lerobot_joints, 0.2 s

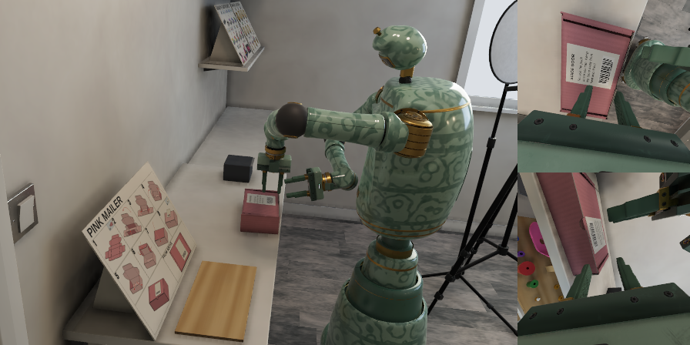R joints 50 31 -110 123 -12 -106 42, 392 -49 891, 94 26 -21, 21 5 98, 46. L joints 103 16 -114 98 115 -80 22, 443 40 919, 1 0 -100, -99 -14 -1, 40. Torso joints 336. Base. Camera 269 1468 1551, 14 -92 -37, -98 -18 7
{"right_j1.pos": 50.4, "right_j2.pos": 30.7, "right_j3.pos": -109.7, "right_j4.pos": 122.6, "right_j5.pos": -12.4, "right_j6.pos": -106.0, "right_j7.pos": 42.2, "right_grip.pos": 42, "left_j1.pos": 102.9, "left_j2.pos": 15.5, "left_j3.pos": -113.5, "left_j4.pos": 98.4, "left_j5.pos": 115.1, "left_j6.pos": -80.0, "left_j7.pos": 22.1, "left_grip.pos": 37, "t1.pos": 336.1, "forward.pos": 0.0, "left.pos": 0.0, "turn_left.pos": 0.0}

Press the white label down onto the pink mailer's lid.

{"right_j1.pos": 58.9, "right_j2.pos": 42.1, "right_j3.pos": -116.8, "right_j4.pos": 131.3, "right_j5.pos": -15.7, "right_j6.pos": -96.6, "right_j7.pos": 41.7, "right_grip.pos": 55, "left_j1.pos": 107.7, "left_j2.pos": 22.5, "left_j3.pos": -113.6, "left_j4.pos": 106.2, "left_j5.pos": 118.0, "left_j6.pos": -82.0, "left_j7.pos": 22.4, "left_grip.pos": 55, "t1.pos": 336.5, "forward.pos": 0.1, "left.pos": 0.1, "turn_left.pos": 0.0}
